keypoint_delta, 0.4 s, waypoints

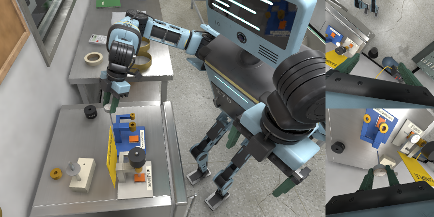R -179 600 540, -28 92 -27, 69 0 -73, 34. L 191 391 204, 0 100 0, 55 0 -83, 110. Base. Camera 851, 2 75 67, 100 -3 0

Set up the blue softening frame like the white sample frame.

R566507575507500491497501509 L500500500500500500500500500 B500500500
